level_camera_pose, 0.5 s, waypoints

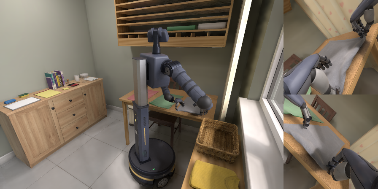R 560 726 1212, 5 98 20, 27 -21 94, 0, tips 14 42 123, 21 53 126, 5 47 124, -13 47 121, -27 49 109. L 384 720 1340, 27 95 14, -84 31 -45, 65, tips 17 -4 122, 21 -84 125, 4 -84 126, -13 -85 121, -28 -87 109. Base. Camera 788, -1 39 92, 100 3 0
R640682553505598520527479594000t500500500i500500500m500500500r500500500l500500500 L596680585527595514416531455065t500500500i500500500m500500500r500500500l500500500 B500500500

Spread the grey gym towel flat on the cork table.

R638674551512590542525457587000t505528486i497478490m500495497 L596681585527595515416531455066t497501500
